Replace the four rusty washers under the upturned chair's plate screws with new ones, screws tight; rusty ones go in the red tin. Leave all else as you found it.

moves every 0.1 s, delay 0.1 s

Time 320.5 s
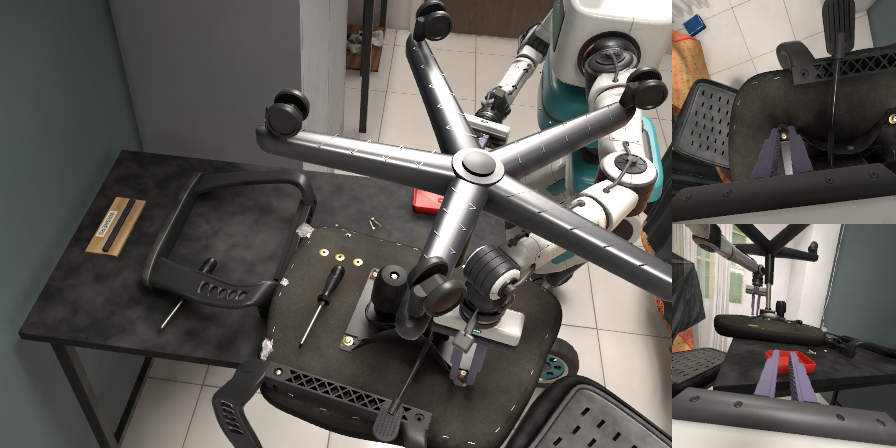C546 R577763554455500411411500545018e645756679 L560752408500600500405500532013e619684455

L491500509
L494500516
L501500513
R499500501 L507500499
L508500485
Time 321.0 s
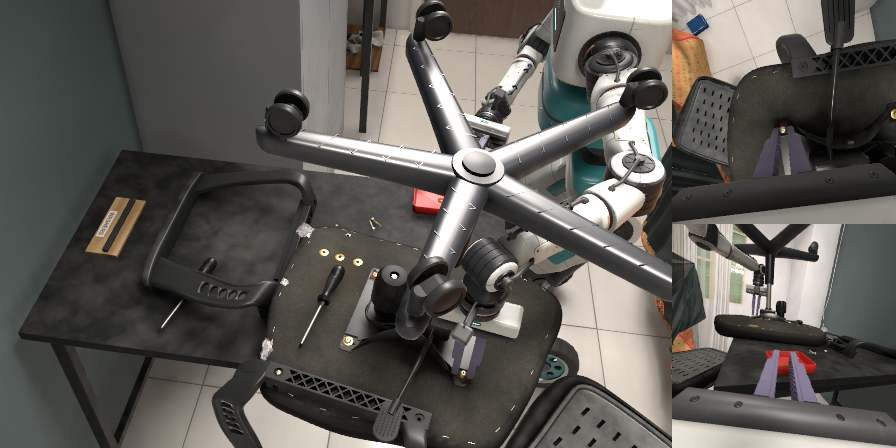C546 R577763554455500411411500545018e645756679 L561752411500600499406500533013e622683454

L504500479
L499500487
R501500499 L492500503
L491500515
L495500520
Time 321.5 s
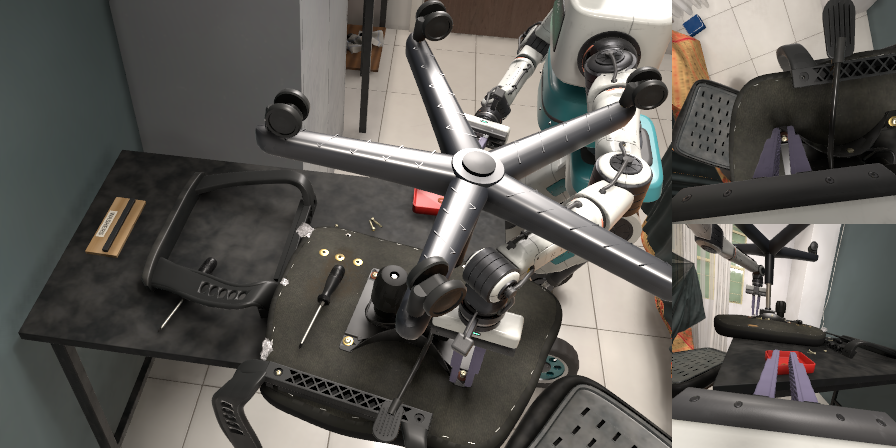C546 R577763553455500411411500545018e645756678 L560752408501600499405501532014e619684455

L501500514
L508501498
R499500501 L508501485
R500500500 L505500479
L499500486
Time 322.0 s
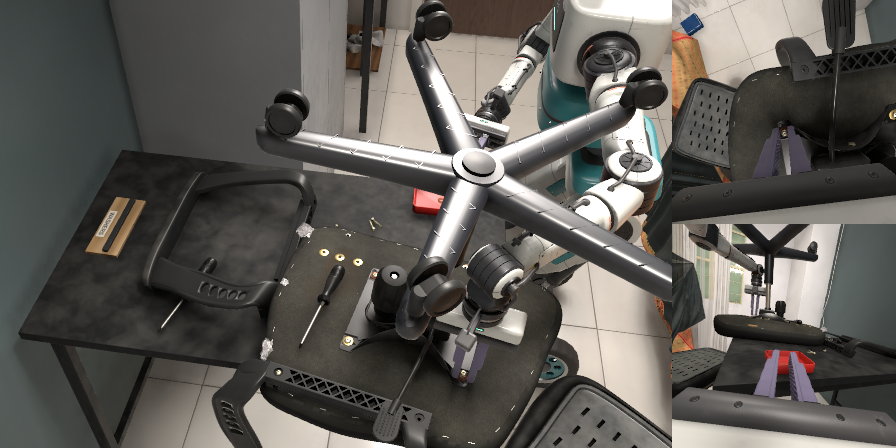C546 R576763554455500411411500545018e645756679 L560752408498600501406498534014e619684455

L492500503
L491500515
L495500521
L501500514
R499500501 L508500498
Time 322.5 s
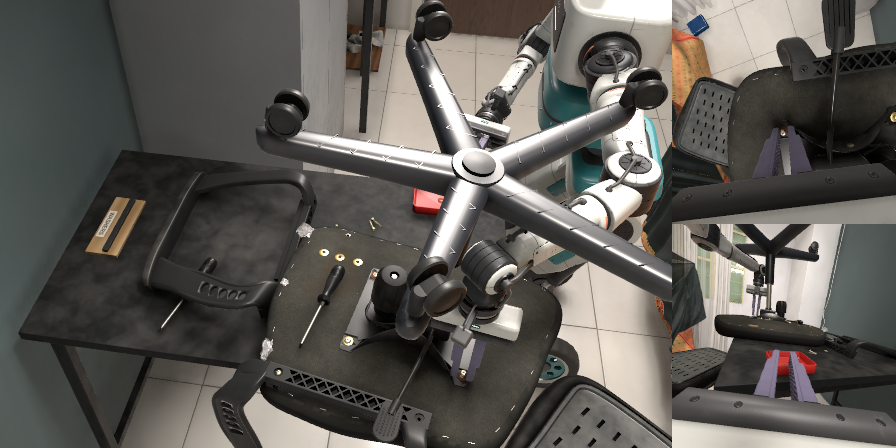C546 R577762554455500411411500545018e645756678 L561752411501600499405501532014e622683454

L508500485501501501500
R500500500 L505500479
L499500486
R501500499 L492500503
L491500515
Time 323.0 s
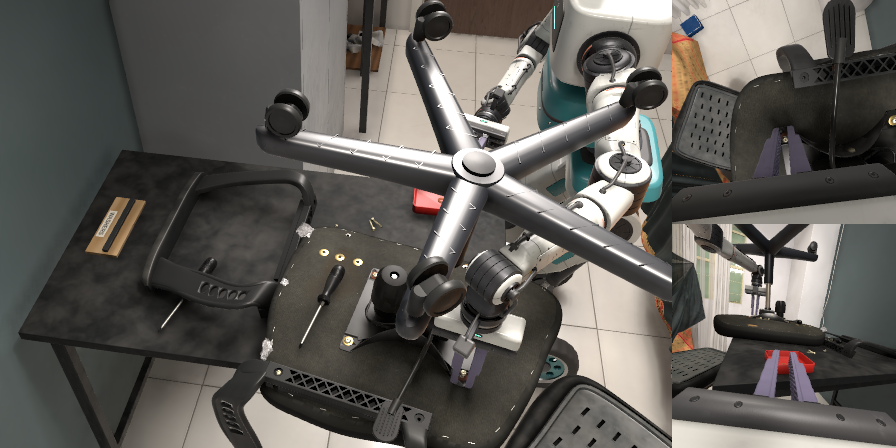C546 R577763554455500411411500545018e645756679 L560752407499600501406499533013e618684455

L495500520
L501500514
R499500501 L508501498e509501498
Re500500500 L508501485
L505500479
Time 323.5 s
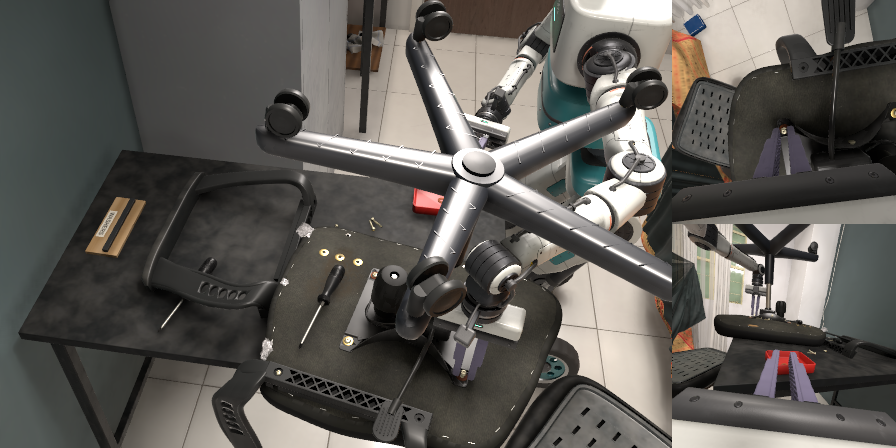C546 R577763554455500411411500545018e645756679 L561752409499600500406499534014e621683455

R500500499 L499500486
L492500503
R501500499 L491500515
L495500520
R500500501 L501500514
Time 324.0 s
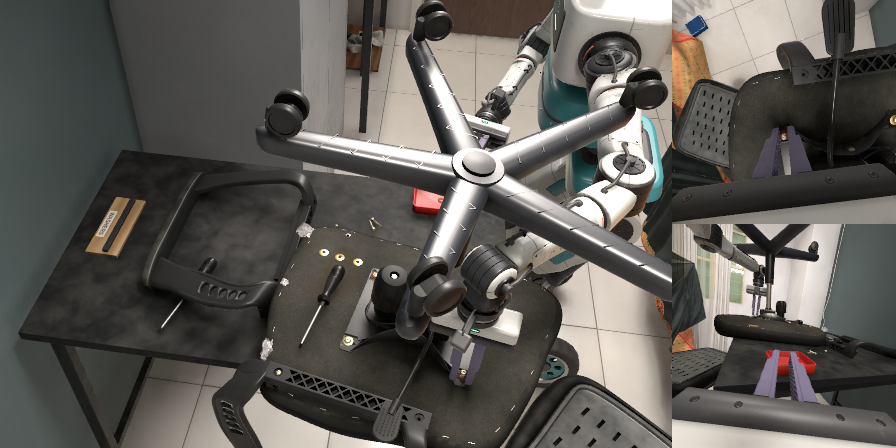C546 R577763553455500411411500545018e645756678 L560752409501600499405501532014e619684455

L508500498e509500497
R499500501 L508500485
L505500479
L499500487
R501500499 L493501503
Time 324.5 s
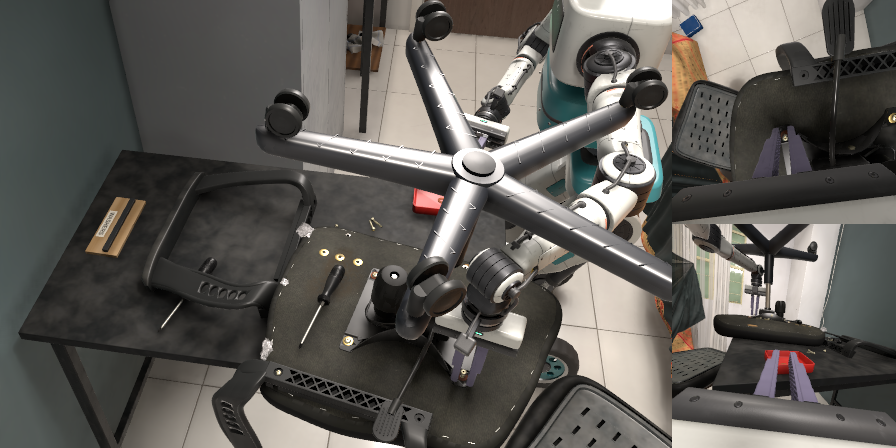C546 R577763554455500411411500545018e645756679 L560752407499600501406499534014e618685455

L491501515499499499500
L494500520
L497500514
R499500501 L498500498
L497500489
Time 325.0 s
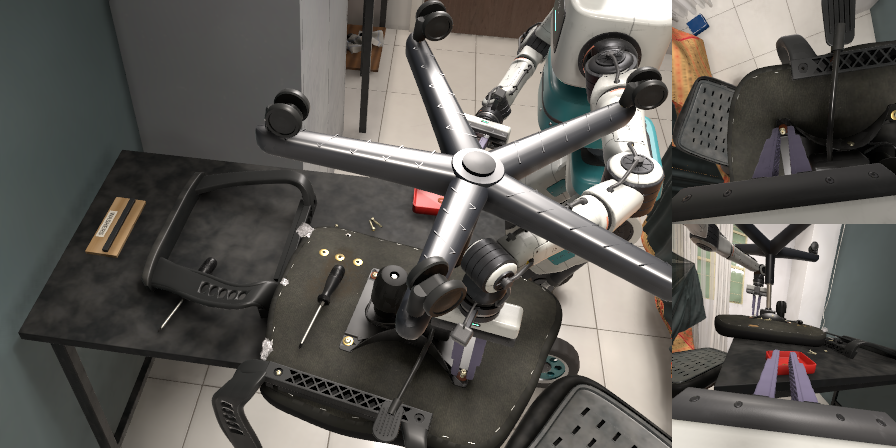C546 R577763554455500411411500545018e645756679 L561752410501600499405501532013e621684455

L498500492
R500500499 L499500497
hold
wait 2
L500500500500500500504
hold
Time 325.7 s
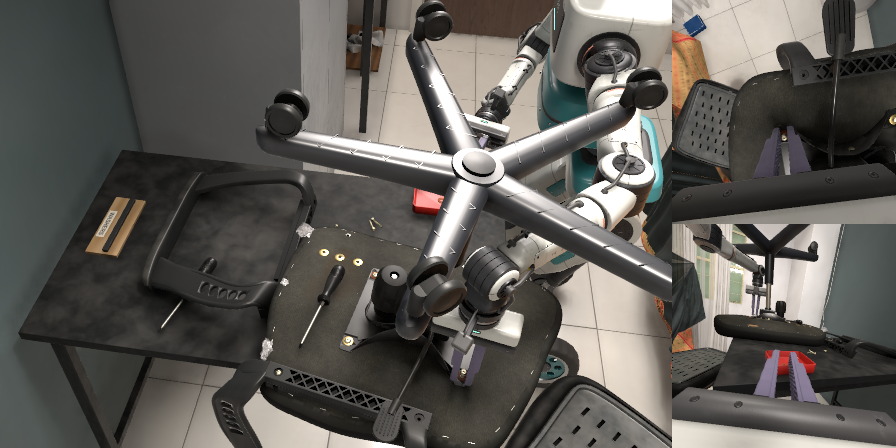C546 R577763554455500411411500545018e645756679 L560752408500600500405500533013e619684455

hold
hold
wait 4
L501498500500500500496
L500497501
L495497504
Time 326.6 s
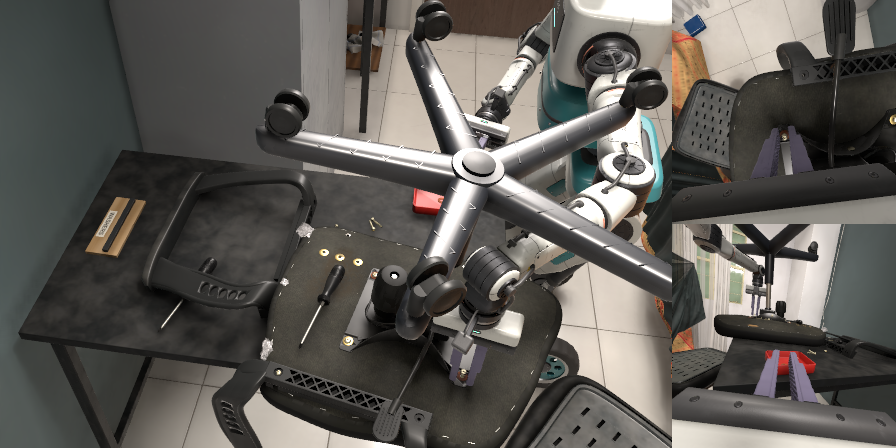C546 R577763554455500411411500545018e645756679 L560752408500600500405500533017e619684455

L490499507
L492500513
L497500517
L505500506
L509501490
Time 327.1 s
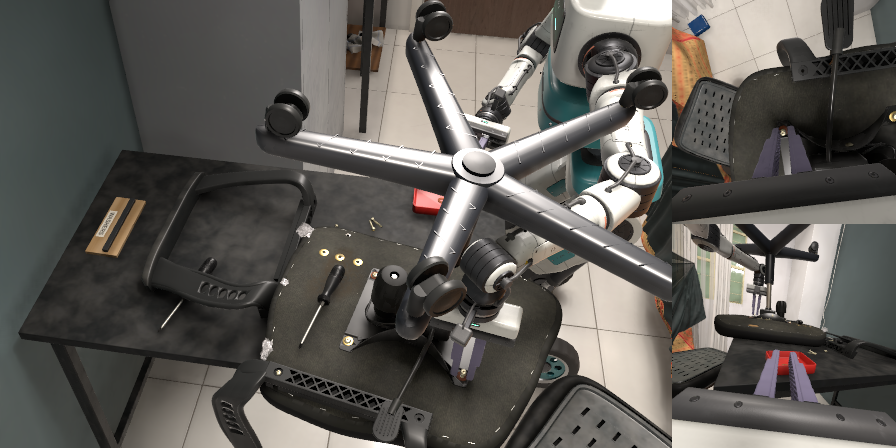C546 R577762554455500411411500545018e645756679 L561751411501600499405501532014e622683454

L507501480
L502501481
L496501496
L491501511
L493500518
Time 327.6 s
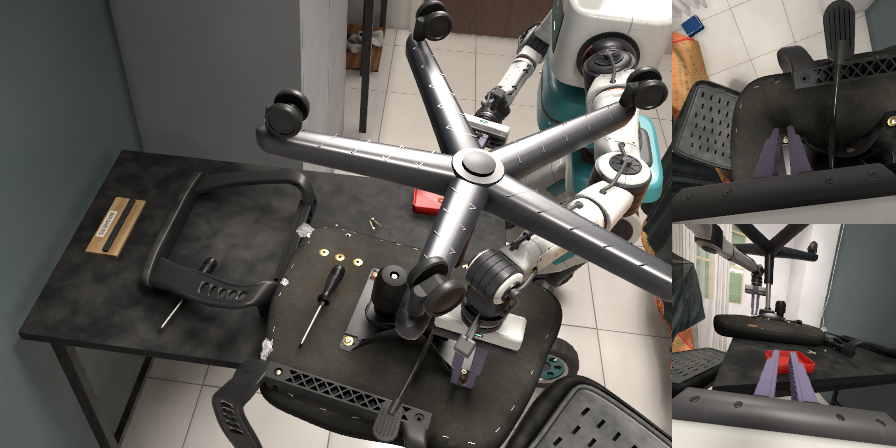C546 R577763554455500411411500545018e645756679 L560752407500600500405499533013e618684455

L497500518
L505500504
L510500489
L507501481
L503501482
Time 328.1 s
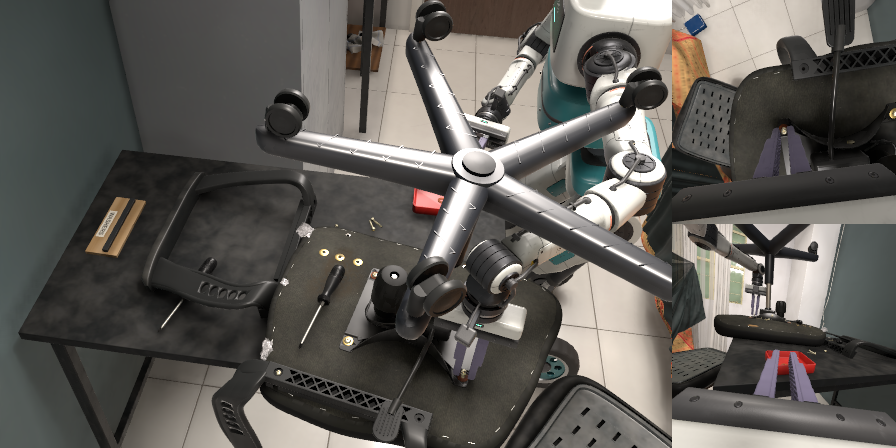C546 R577763554455500411411500545018e645756679 L561752409499600500406499533014e620683455

L496501496
L491501511
L493501519
L497501518
L505501504
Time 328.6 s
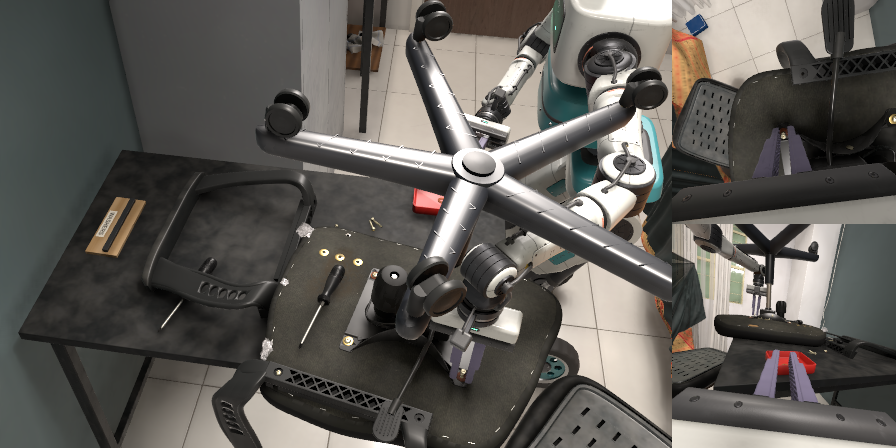C546 R577762553455500411411500545018e645756679 L561752410501600499405501532014e622683455

L509501490
L503501488
L497500492
L496500496
hold
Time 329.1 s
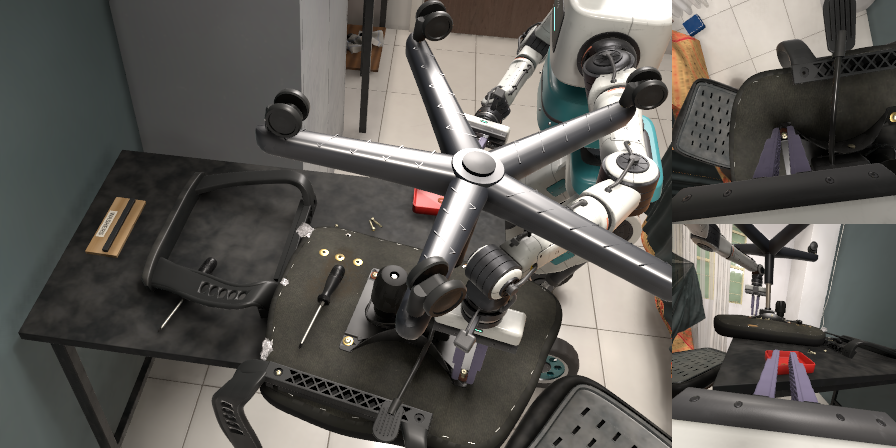C546 R577763554455500411411500545018e645756679 L560752408500600500405500533013e619684455

hold
hold
L500500500500500500504
hold
hold
hold
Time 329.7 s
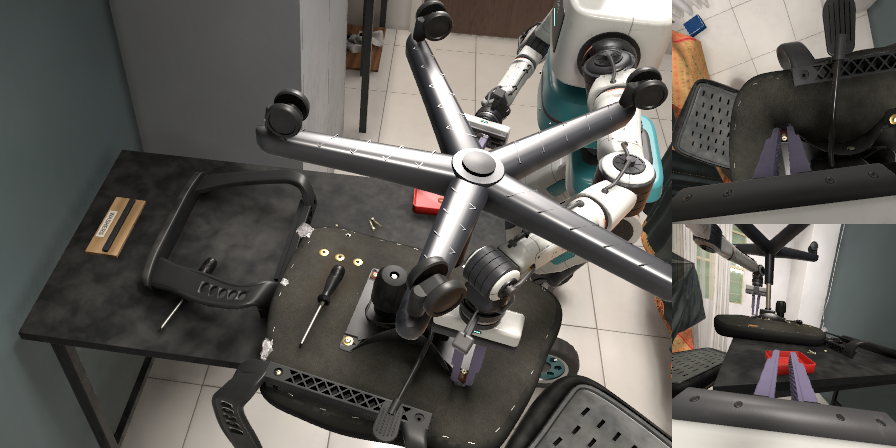C546 R577763554455500411411500545018e645756679 L560752408500600500406500533017e619684455

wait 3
L500498501500500500496
L499496502
L495497503
L491499506
L493500512
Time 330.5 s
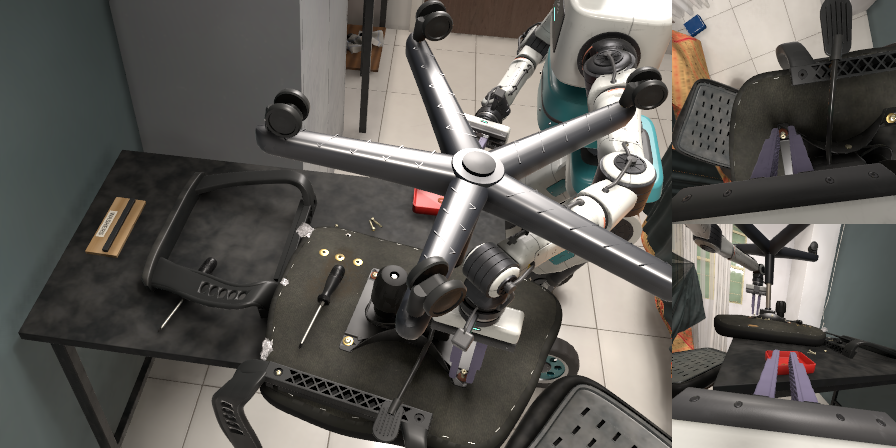C546 R577763554455500411411500545018e645756679 L560751408501600499405501532014e618684455

L497501516
L505501505
L509501489
L507501480
L502500482
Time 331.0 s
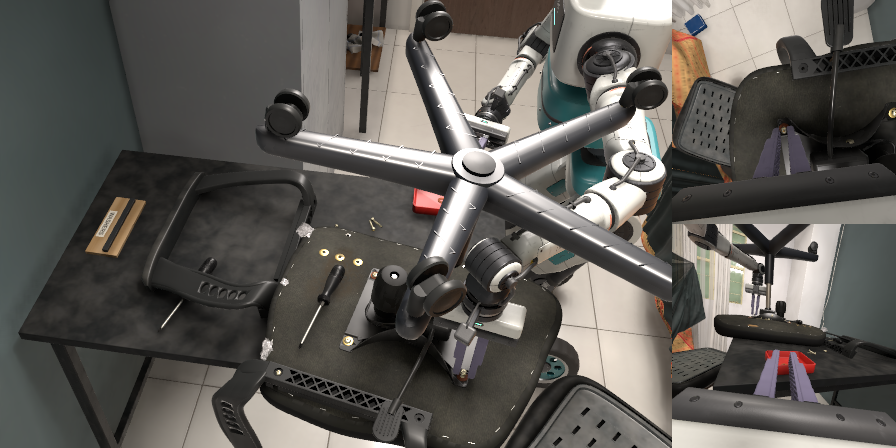C546 R577763554455500411411500545018e645756679 L561751409499600500406499533014e620683455

L495501497
L491501511
L493500519
L497500518
L505500504
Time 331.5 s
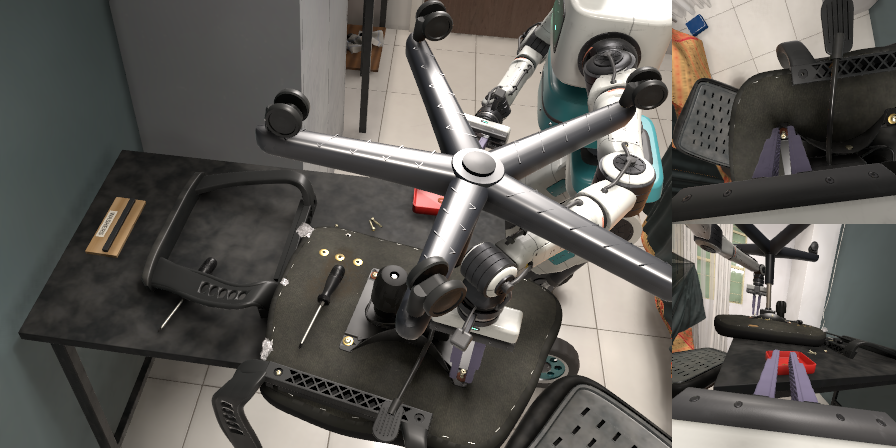C546 R577762553455500411411500545018e645756679 L560751410501600499405501532014e621683455

L509500489
L507500481
L502501482
L495501496
L491500512
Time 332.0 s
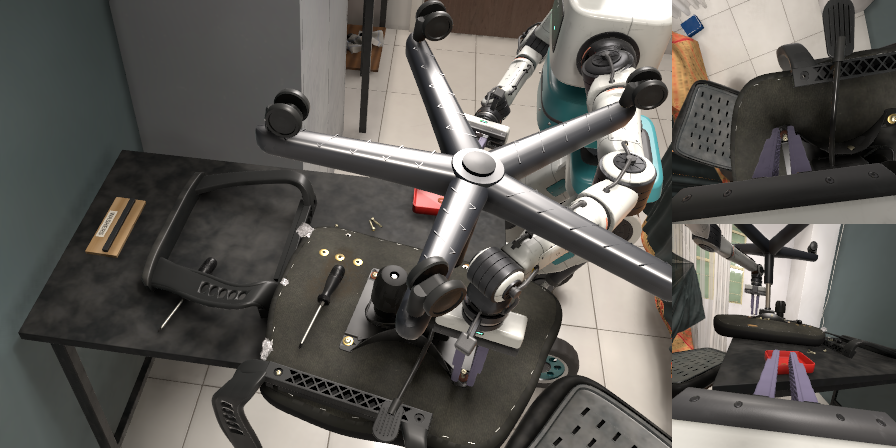C546 R577763554455500411411500545018e645756679 L560752407499600501406499533014e617684455

L493500519
L497500518
L505501504
L509501489
L507500481
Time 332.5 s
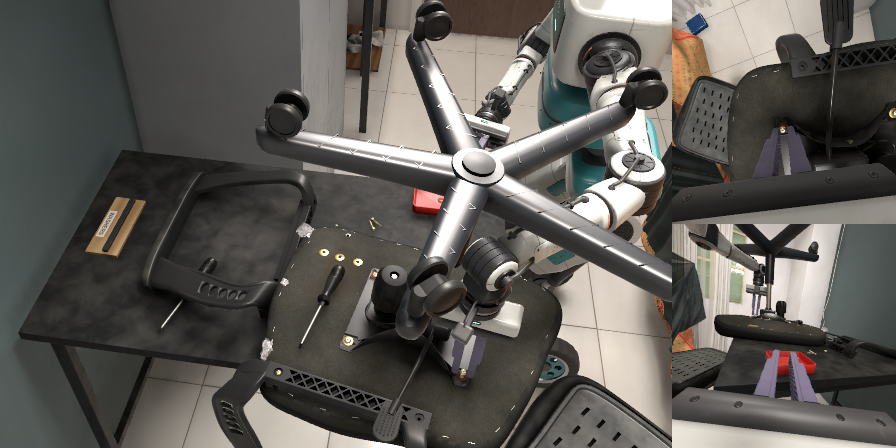C546 R577763554455500411411500545018e645756679 L561752410500600500406500533013e622682455

L502500482
L495500496
L491500511
L493500519
L497501518
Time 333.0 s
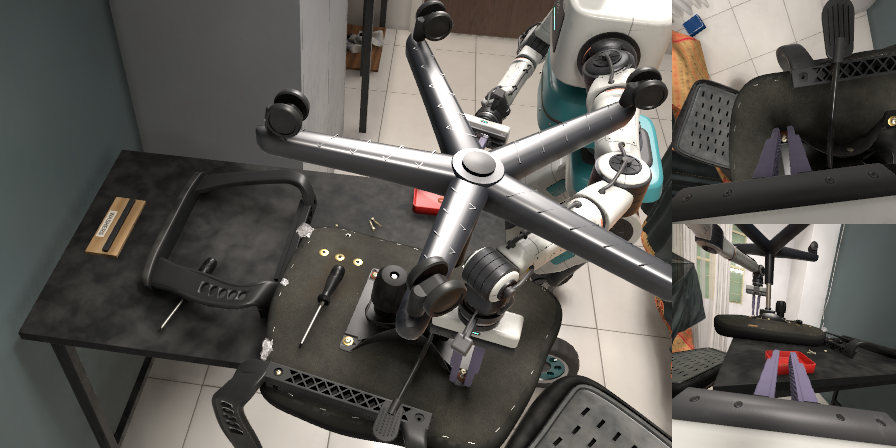C546 R577762554455500411411500545018e645756679 L560752409501600500405501532014e620684455

L505501505
L509501490
L503501488
L497500493
L496500497
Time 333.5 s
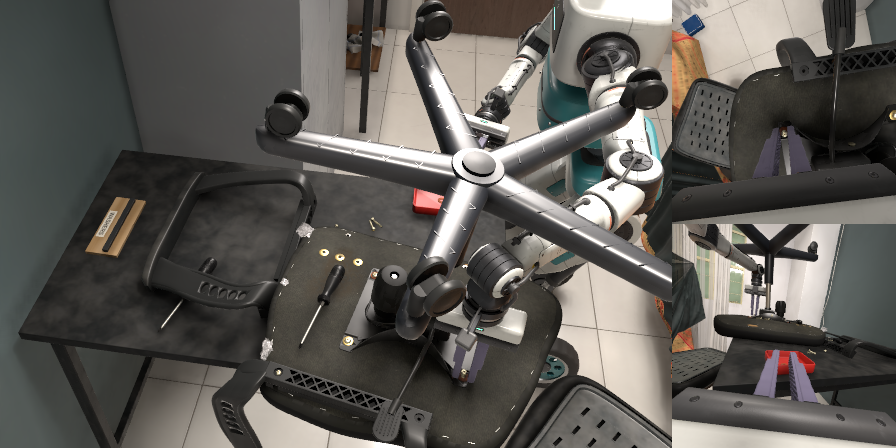C546 R577763554455500411411500545018e645756679 L561752409499600500406499533013e620683455

hold
hold
hold
L500500500500500500504
hold
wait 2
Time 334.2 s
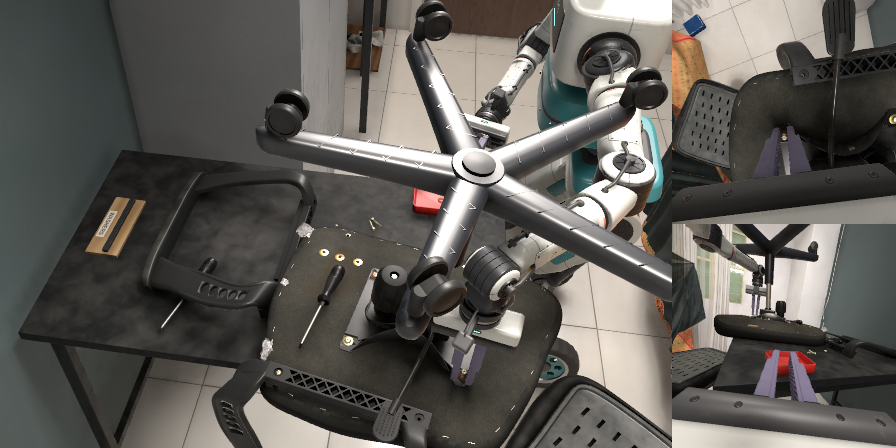C546 R577763554455500411411500545018e645756679 L560752408500600500406500533016e619684455

hold
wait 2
L500498500500500500496
L499496501
L495497504
L491499507
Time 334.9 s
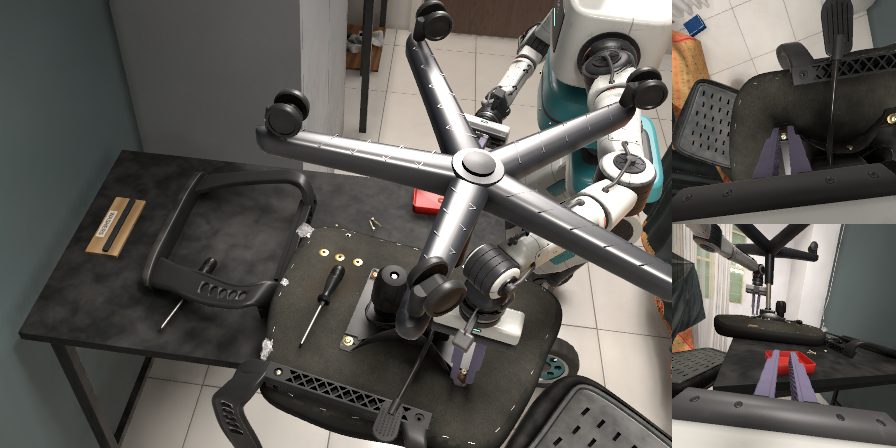C546 R577763554455500411411500545018e645756679 L560751408500600500405500532014e619684455

L493500512
L497500516
L504500504
L509500489
L507501480
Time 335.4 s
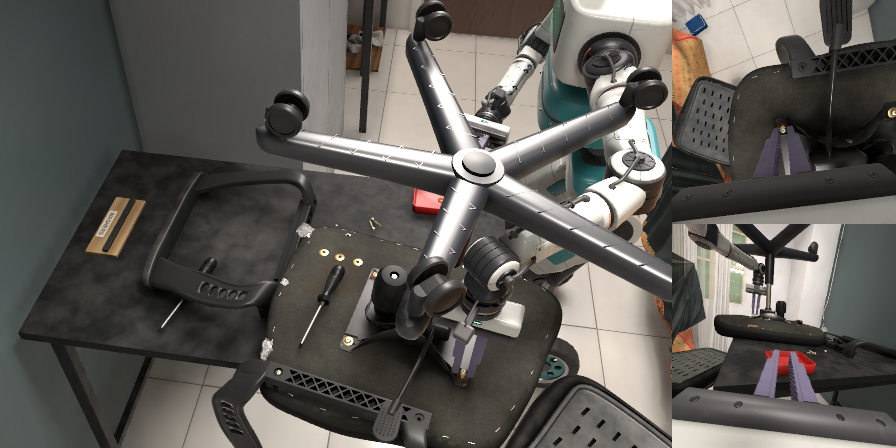C546 R577763554455500411411500545018e645756679 L561751410499600500406499533014e622682455

L502501482
L495501497
L491501512
L493501519499500499500
L497500518
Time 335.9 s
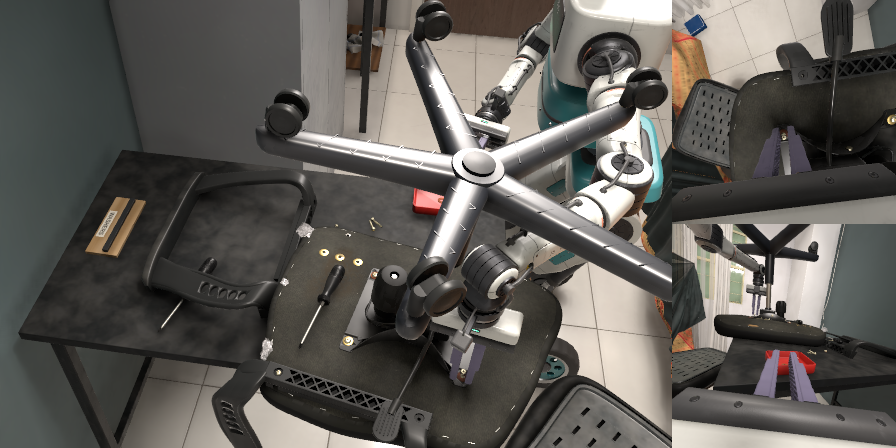C546 R577762553455500411411500545018e645756679 L560751410501600499405501532014e620683455

L504501504
L509500489
L507500481
L502500481
L495501496
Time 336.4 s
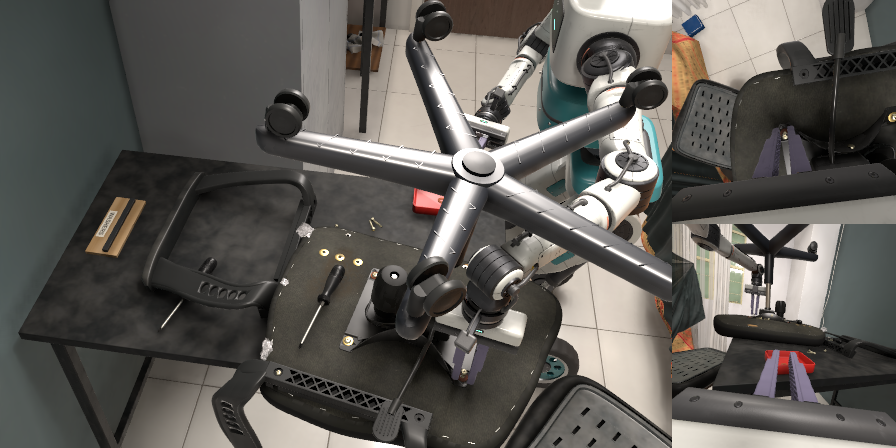C546 R577763554455500411411500545018e645756679 L560751407499600501406499533014e620683455

L491501512
L493500519
L497500519
L505500505
L509500489
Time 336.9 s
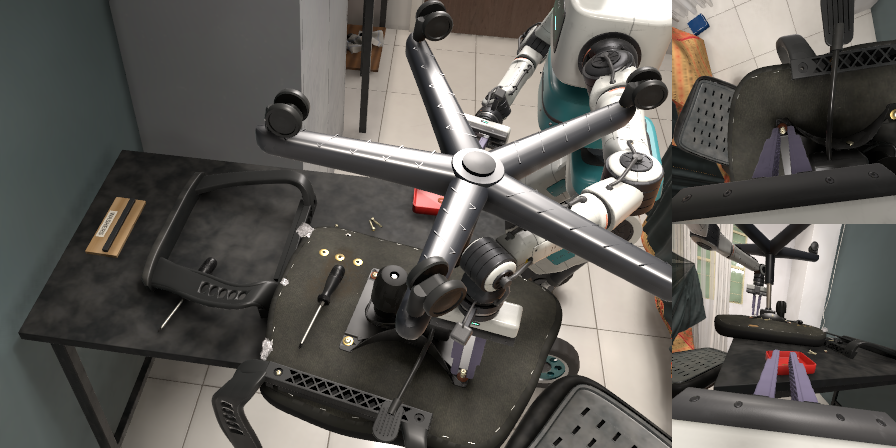C546 R577763554455500411411500545018e645756679 L561752411501600499405501533013e622682454

L507500480
L502500482
L495501496
L491501512
L493500519
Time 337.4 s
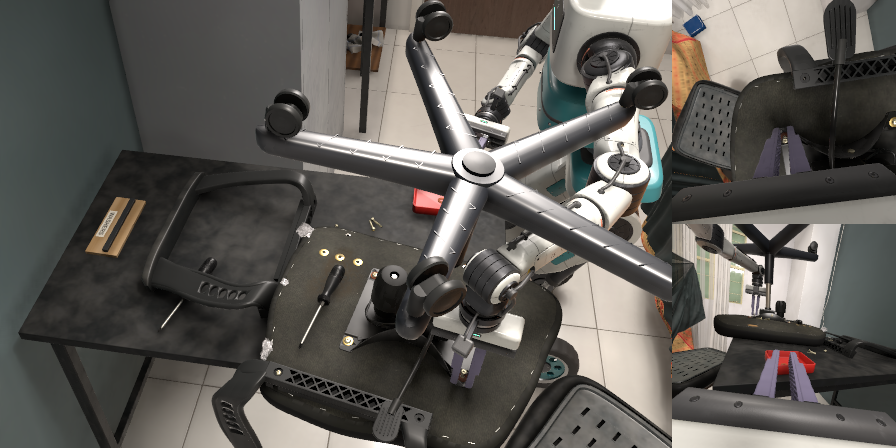C546 R577763554455500411411500545018e645756679 L560752407500600500405500533013e617684455

L497500518
L505500505
L509500491
L503501488
L496501493
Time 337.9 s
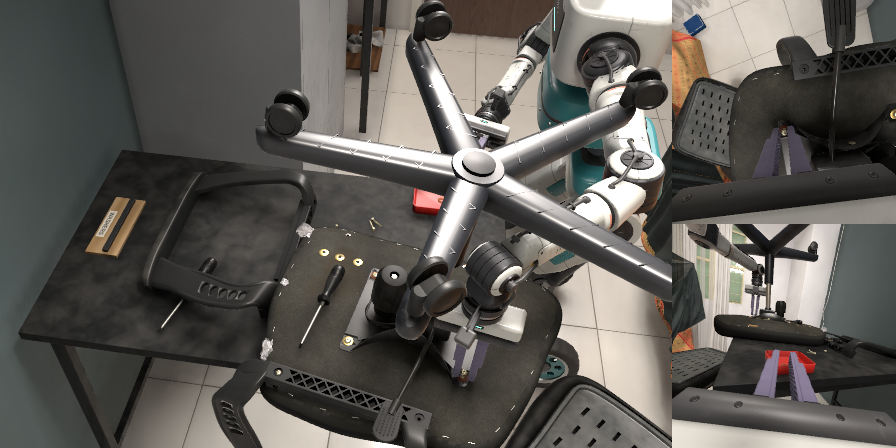C546 R577763554455500411411500545018e645756679 L561752409499600500406499533014e622682455

L496501497
L498500499
hold
hold
L500500500500500500504
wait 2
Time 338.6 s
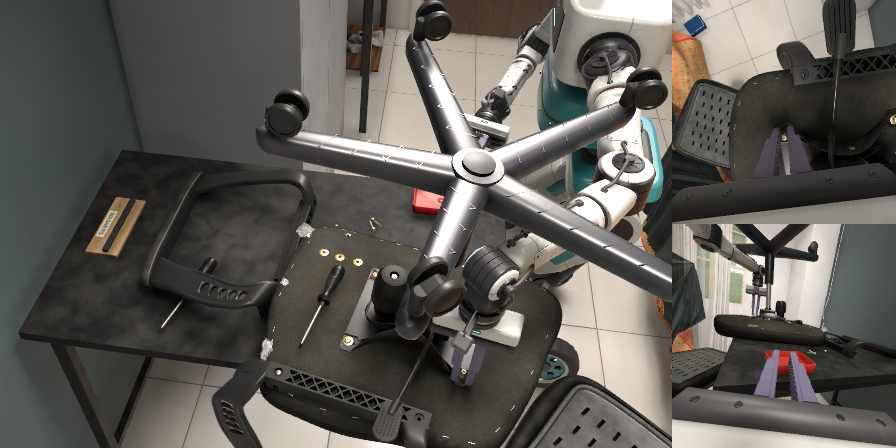C546 R577763554455500411411500545018e645756679 L560752408500600500406500533013e619684455

hold
hold
L501498502
L501496503
L501497502
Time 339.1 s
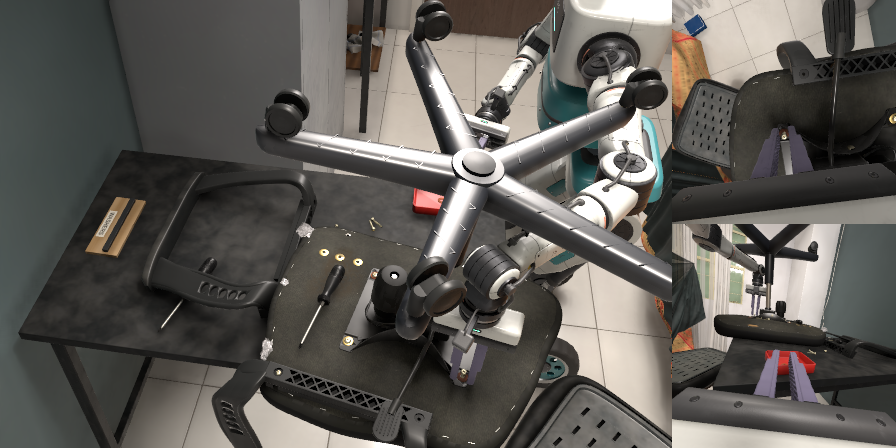C546 R577763554455500411411500545018e645756679 L561751409500600500406500533017e620683455

hold
hold
L500500500500500500489
hold
hold
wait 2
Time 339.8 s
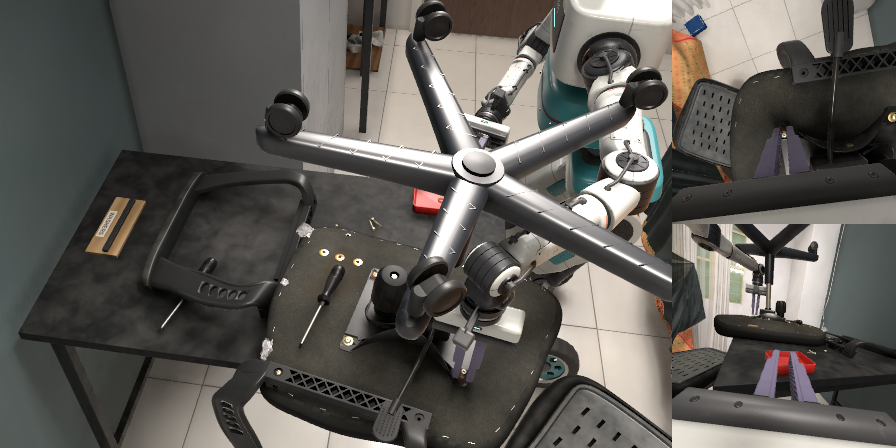C546 R577763554455500411411500545018e645756679 L561751409500600500406500533011e620683455

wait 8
L500498500
L500496500
L500494500
L500493500
hold
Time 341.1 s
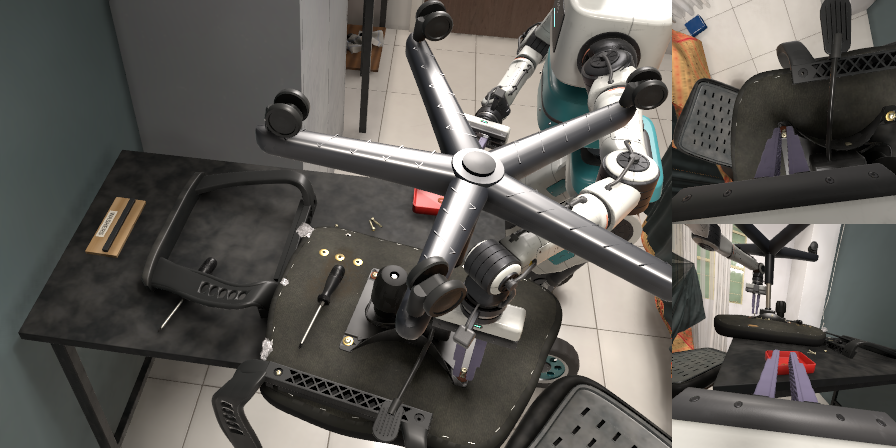C546 R577763554455500411411500545018e645756679 L561749409500600500406500533011e620683455

L500499500
hold
hold
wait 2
Le501504499
hold
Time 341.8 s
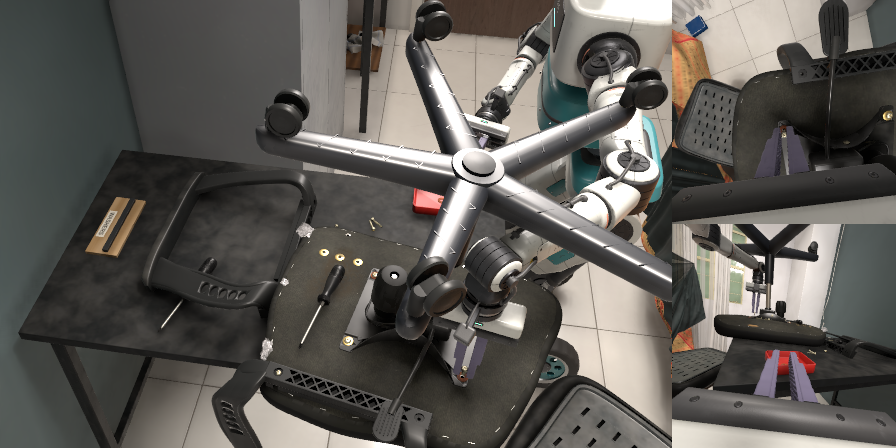C546 R577763554455500411411500545018e645756679 L561749409500600500406500533011e620683455

hold
hold
hold
L500500500
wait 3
Le501505499
hold
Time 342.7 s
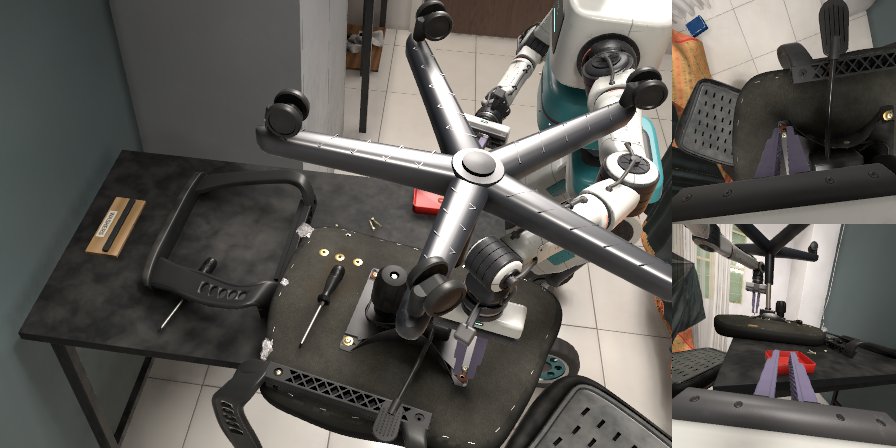C546 R577763554455500411411500545018e644756679 L561749409500600500405500533011e620684455

hold
hold
R486497495500502500500 L500498500
R471494489500504500500 L500496501500500501500
R463492485500505500500 L504498507503500505500
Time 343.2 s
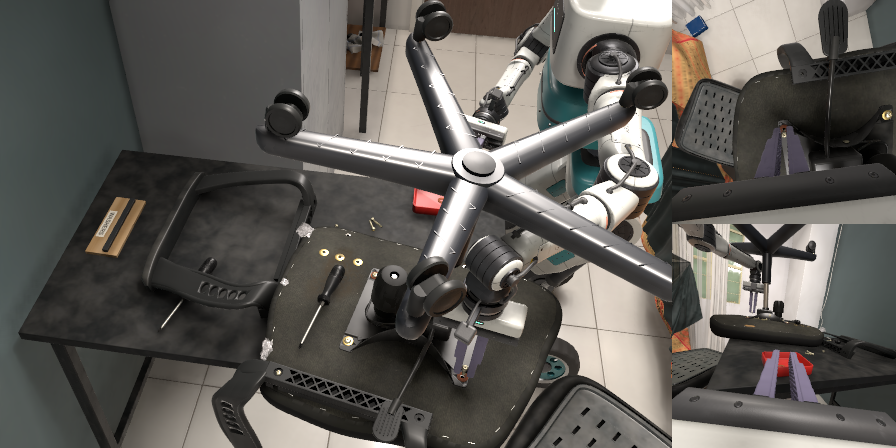C546 R571761551453500412412500547018e640757676 L561748409500600500406500533011e620685455

R459492483500505500500 L509499514506501510500
R457491482500506500500 L513498521508501513500
R457491483501506500500 L514497528509501515500
R458491483501506500500 L513496536509502516500e556502503
R459491484500506500500 L511494542509504515500e553509507
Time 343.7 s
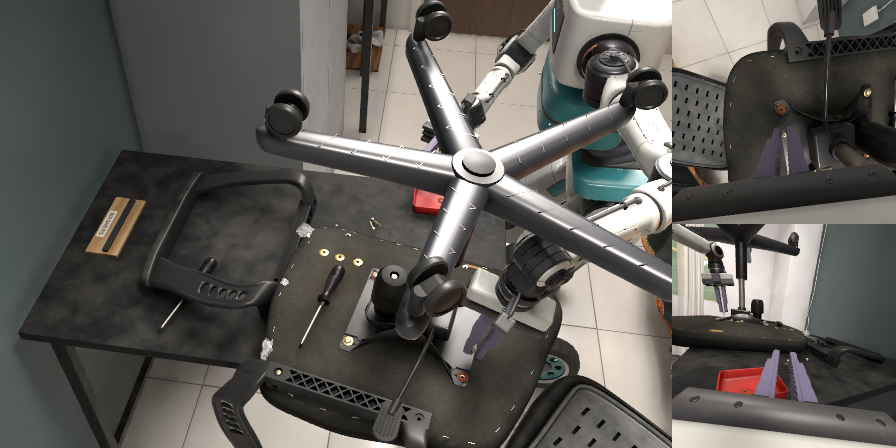C546 R547756541444500417417500556018e625755661 L567746422476596512410473533011e646683454

R466493487500505500500 L508492547507505514500
R476495491500504500500 L505492551506505512500
R488498496 L502493553504505509500
L498494552501505506500
L494496552500505504500
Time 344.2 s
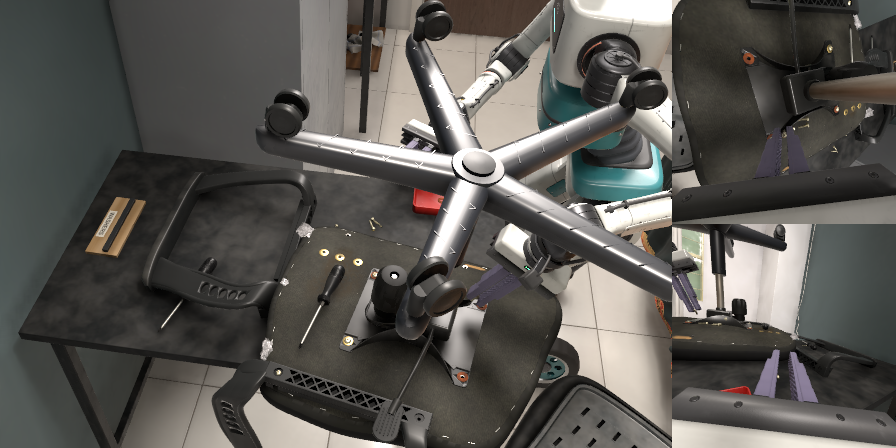C546 R536754537439499420420500561018e620753652 L568743449459589521420453538011e667686460

R500500500 L492497551499505502500e505501502
L490500549497505500500e496499498
L487502548496504498500e486496494
L486504548496504497500
L485505547496504496500
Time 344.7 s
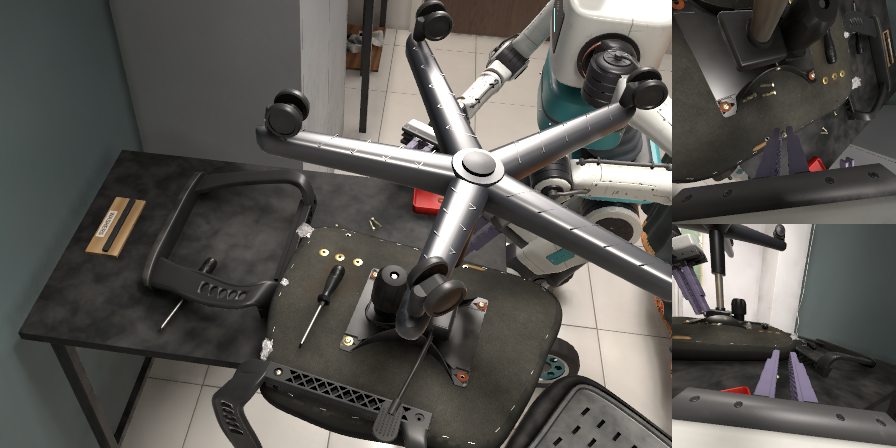C546 R536754537439500421421500561018e620753652 L563743474461590520423456546011e665685460

L484506546495504495500
L483507546495503494500
L482507545495502493500
L482507545495502493500
L482506545495503492500
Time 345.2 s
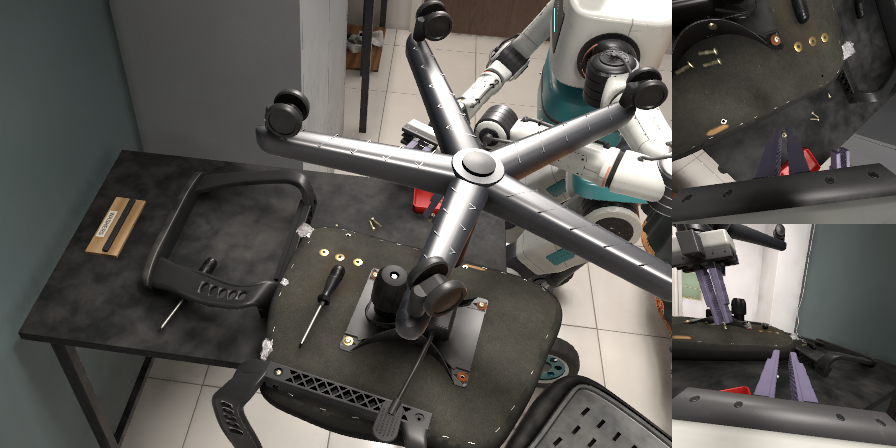C546 R536754537439500421421500561018e620753652 L553746499473595513422470555011e641682454

L482504545495502492500
L481502545495502492500
L481500545495502491500
L482497545496501491500e434505534
L483495544496501492500
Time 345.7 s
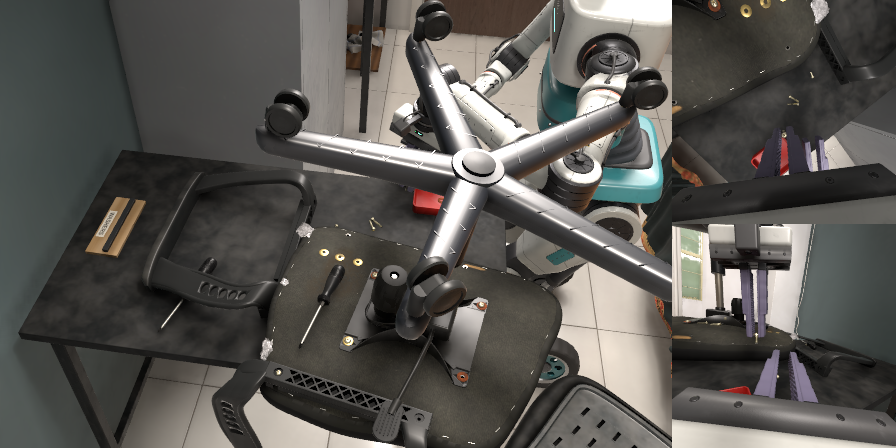C546 R536754537439500421421500561018e620753652 L543748524490599504420489560011e601688461

L486493536497501493500
L491495526498501495500
L495501513
L499507504
L500510500501500500500
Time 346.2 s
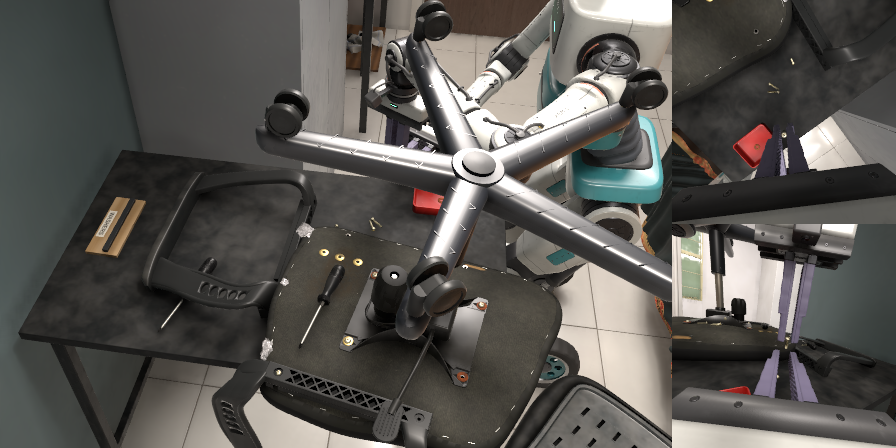C546 R536754537439500421421500561018e620753652 L537747538499600500420500561011e580689477

L500509500
L500507500
hold
L500501500
hold
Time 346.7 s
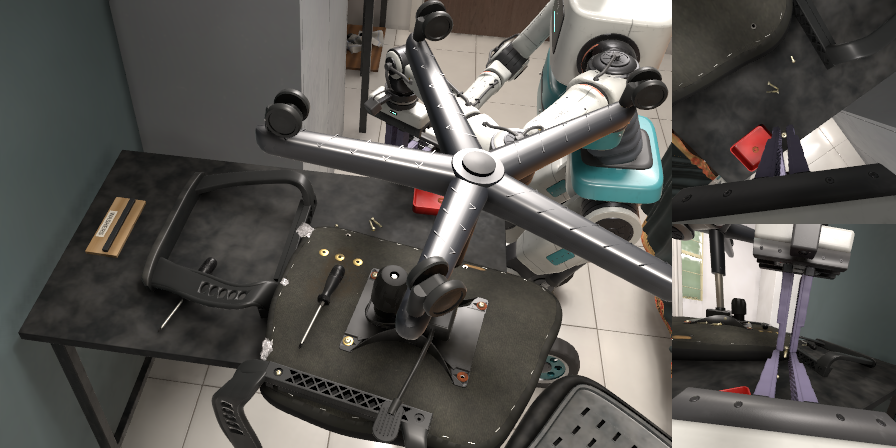C546 R536754537439500421421500561018e620753652 L537750538499600500420499561011e580690476

L500500500500500499500
hold
hold
R500500500500500500482
hold
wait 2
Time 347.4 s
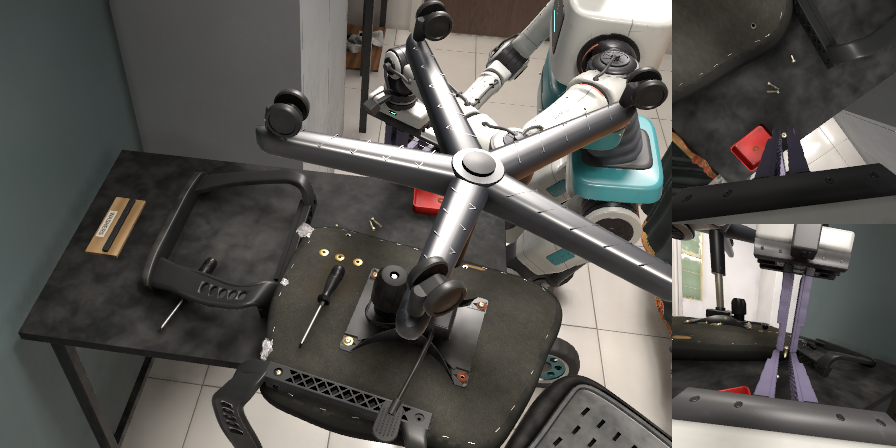C546 R536754537439500421421500561018e620753652 L537750538500600500420500561011e580690477

hold
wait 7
L500500500500500500512
hold
hold
hold
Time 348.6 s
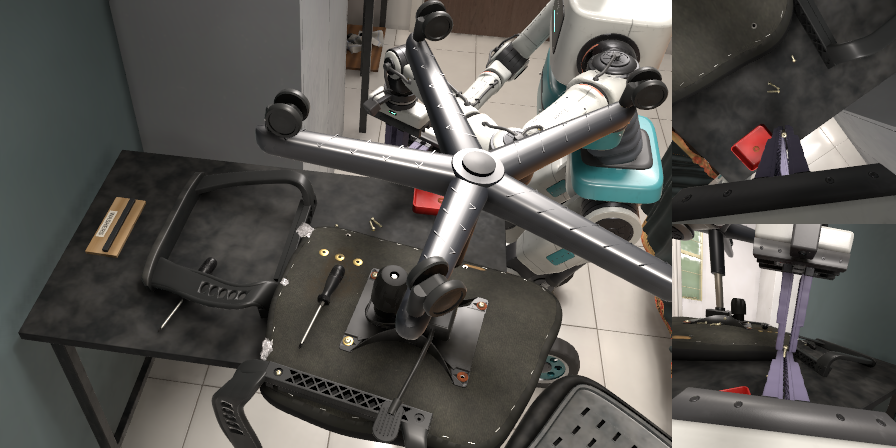C546 R536754537439500421421500561004e620753652 L537750538500600500420500561020e580690477

hold
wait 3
L500495500
L500486500
L503484492500499501500
L510492477500497503500
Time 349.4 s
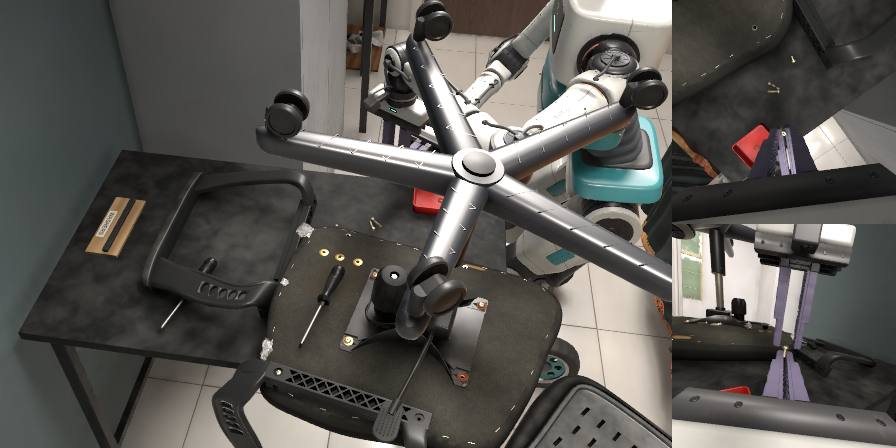C546 R536754537439500421421500561004e620753652 L537746538500600500420500561023e581689476

R501500507500501500500 L517498464500496504500
R501500520500503500500 L521500456500495504500
R502500532500505500500 L522501453501495504500
R502499538500507500500 L522500453501495505500
R502499541500507500500 L522500453501496505500
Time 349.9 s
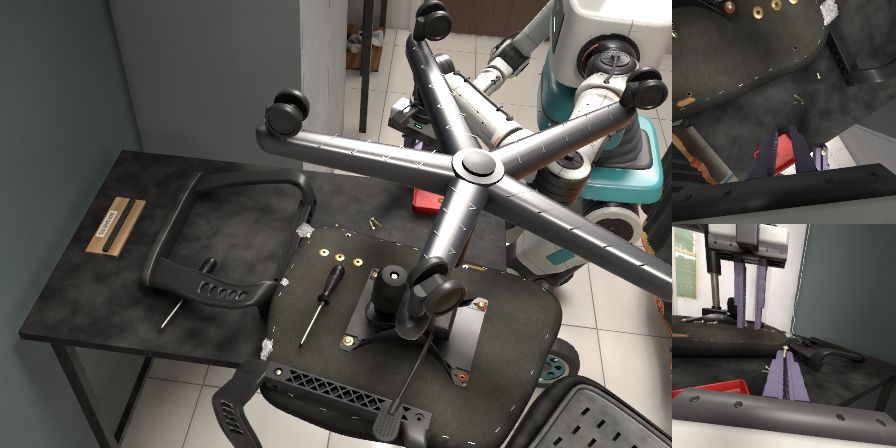C546 R537754547435500424424500565004e624755662 L547745516492600501416493554023e607687459

R502499542500507500500 L522500453502496504500
R501499537500506500500 L521500452503496504500
R501500528500505500500 L521501452503497504500e563495494
R501500517e514503505 L520501452503497504500e560498500
R500500507e509503499 L519501452503496504500e555499504
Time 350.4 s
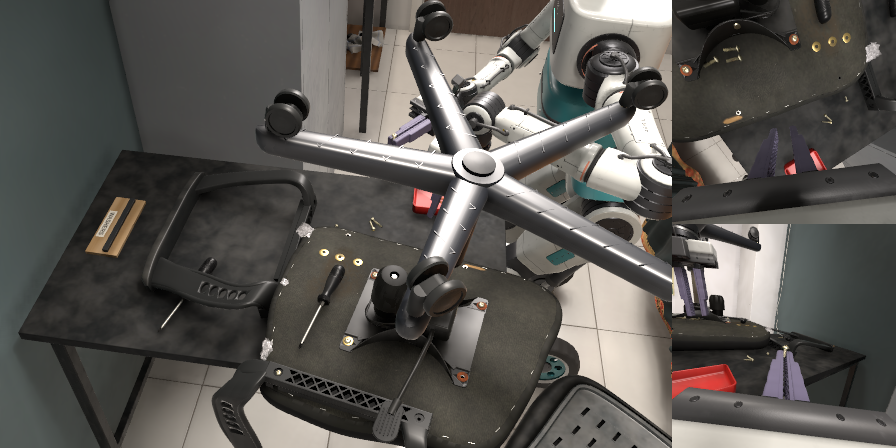C546 R538754566427501432432500573004e633756672 L560745490482598505414482547023e642683454

Re502501498 L518502452503497504500e548500508
L517502451504497504500e540502509
Re499500500 L515502450504497503500e531502509
L514503450503497502500e522502507
L511503449502497501500e513505504
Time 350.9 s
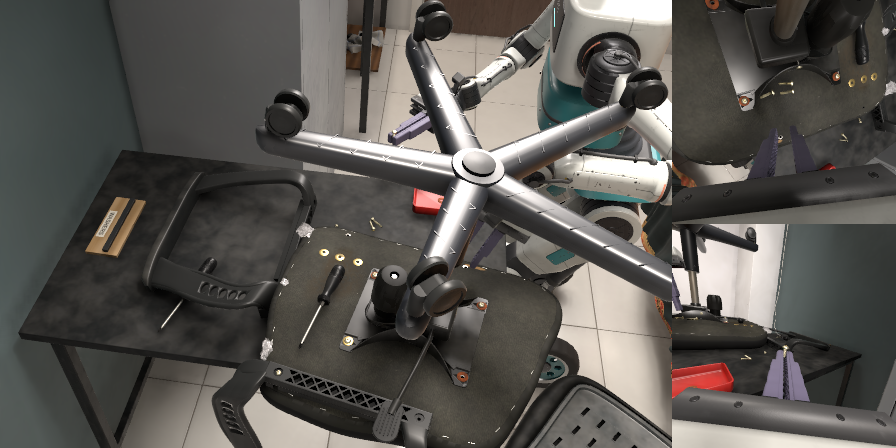C546 R538754567427501432432500573004e634756672 L569746466475596511413473541023e660684458

L509502448502497501500
L505503448502497499500
L502504448501497497500
L496504448499497495500
L490504448496498493500
